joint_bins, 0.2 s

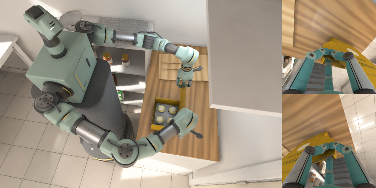R joints 87 25 -92 71 119 -94 -141, 619 -141 192, 6 12 -99, -82 -56 -12, 0, tips 0 -6 146, 7 1 145, -7 6 147. L joints 69 20 -54 72 109 -127 -128, 618 139 204, 6 -12 -99, 83 -55 12, 0, tips 0 6 146, 7 -1 146, -7 -6 146. Torso joints 494. Base. Camera 477 -448 1099, -10 48 -87, 99 17 -2

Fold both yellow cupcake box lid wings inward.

131 130 123 139 124 133 161 28 128 129 127 127 127 127 129 127 127 128 131 122 138 128 131 159 27 128 128 128 127 128 127 128 128 128 128 128 128 128
